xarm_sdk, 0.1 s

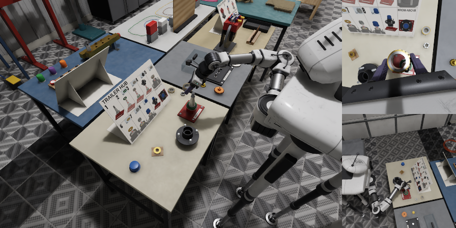R 672 -4 208, 42 23 -88, 49 -87 1, 58. Base. Camera 192 643 944, 44 -47 -77, -73 -68 0
arm.set_servo_cartesian([672.3, -4.1, 208.4, 179.5, -28.4, 29.3])
arm.set_gripper_position(452)
base.move(0.0, 0.0, 0.0)

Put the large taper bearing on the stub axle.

arm.set_servo_cartesian([657.2, -26.3, 198.3, 179.8, -29.4, 28.7])
arm.set_gripper_position(403)
base.move(0.0, -0.1, 0.0)
